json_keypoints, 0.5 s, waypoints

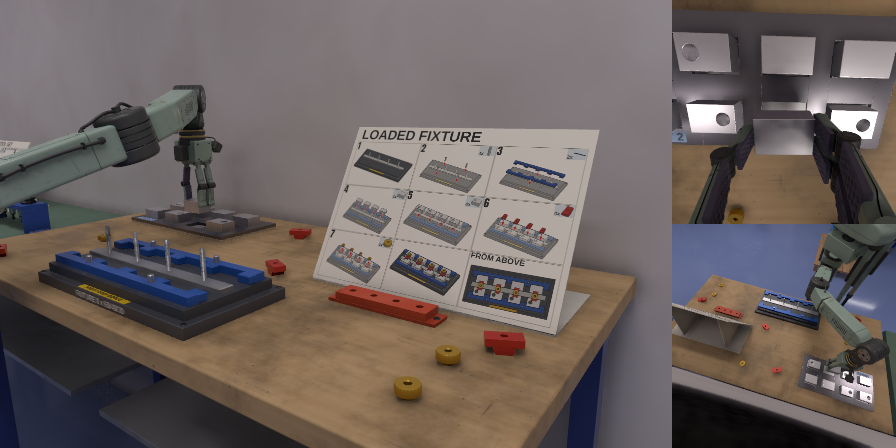R 649 492 942, 0 0 -100, 60 -80 0, 60. Base. Camera 651 -878 1164, 25 94 -22, 97 -26 -2
{"arm": {"points": [648.9, 492.6, 1062.1, 625.2, 524.0, 941.9, 672.8, 460.2, 942.2]}, "base": [0.0, 0.0, 0.000]}

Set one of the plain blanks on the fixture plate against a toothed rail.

{"arm": {"points": [642.5, 370.1, 1081.4, 607.9, 374.3, 961.3, 677.4, 366.1, 961.4]}, "base": [0.3, 0.0, 0.000]}
